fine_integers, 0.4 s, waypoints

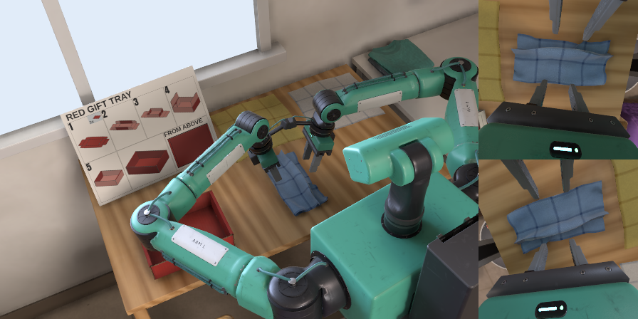R 512 -101 830, 5 26 -97, 97 -25 -1, 45. L 543 4 830, -5 -25 -97, -97 24 -1, 45. Base. Camera -402 554 2040, 63 -29 -72, -51 -86 -9
51155,-10111,83012,-23425,-18021,-2981,4501,54324,432,83001,18077,-23074,2473,4472,0,0,0

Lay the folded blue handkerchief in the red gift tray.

52125,-9475,82767,-22076,-19282,-3063,4501,53617,374,82705,19403,-21818,2725,4472,1,6,4
